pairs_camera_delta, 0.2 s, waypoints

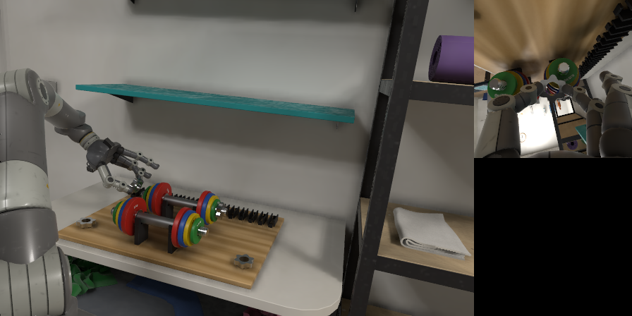R -337 81 1139, 71 71 5, 39 -44 81, 33, tips 0 -30 176, 30 95 177, 0 26 178, -30 94 176. Base. Camera 522, 9 -97 -24

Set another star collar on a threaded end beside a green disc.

position x=-16 y=+16 z=+29 rotation rx=-2.7 ry=+1.8 rz=-8.2 grip=-15 thumb thumb_x=+0 thumb_y=+32 thumb_z=-13 index index_x=+0 index_y=+1 index_z=-1 middle middle_x=+0 middle_y=-46 middle_z=-24 ring ring_x=+0 ring_y=+0 ring_z=+0 | base forward=+0 left=+0 turn_left=+0.0
